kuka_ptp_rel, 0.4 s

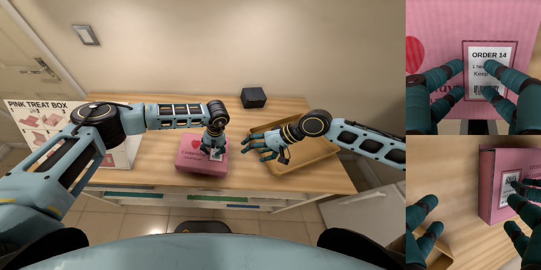R joints 66 78 -83 123 98 -56 -44, 395 -199 129, 8 50 -86, 13 85 50, 77, tips 19 -47 131, 19 46 131, -19 47 131, -19 -46 131. L joints 78 7 -97 83 -101 80 -21, 434 -44 74, 0 0 -100, -15 -99 0, 21, tips 18 19 131, 19 -18 131, -19 -18 131, -19 19 131. Torso joints 786. Base. Head 0 54. Camera 127 -2 616, 58 0 -82, 0 -100 0

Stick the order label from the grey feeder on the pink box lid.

R: PTP_REL {A1 0.96, A2 1.91, A3 1.36, A4 1.44, A5 1.76, A6 -1.72, A7 -0.19}
R: GRIP(80.7)
L: PTP_REL {A1 4.13, A2 5.52, A3 3.09, A4 6.93, A5 3.33, A6 4.09, A7 0.41}
L: GRIP(47.4)
L: SET_thumb({thumb_x 0.5, thumb_y 9.7, thumb_z -0.3})
L: SET_index({index_x 0.0, index_y -10.3, index_z 0.1})
L: SET_middle({middle_x 0.0, middle_y -10.3, middle_z 0.0})
L: SET_ring({ring_x 0.0, ring_y 9.7, ring_z -0.4})
